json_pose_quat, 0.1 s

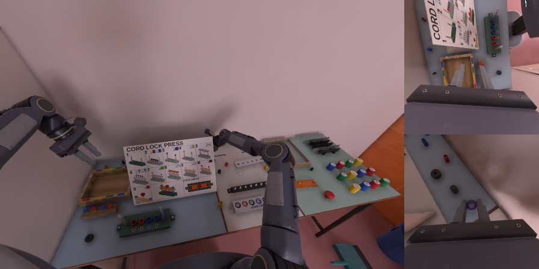R 708 -130 48, 33 58 -75, 86 -50 0, 22. L 502 331 305, -7 -33 -94, -98 21 0, 31. Base. Camera 58 -14 735, 75 -14 -64, -18 -98 0
{"right": {"position": [0.708, -0.130, 0.048], "rotation": [0.178, -0.810, -0.466, -0.309], "gripper": 0.022}, "left": {"position": [0.502, 0.331, 0.305], "rotation": [0.134, 0.620, -0.765, 0.110], "gripper": 0.031}, "base": [0.000, 0.000, 0.000]}

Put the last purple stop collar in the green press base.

{"right": {"position": [0.677, -0.163, 0.083], "rotation": [0.179, -0.808, -0.469, -0.308], "gripper": 0.000}, "left": {"position": [0.501, 0.330, 0.305]}}
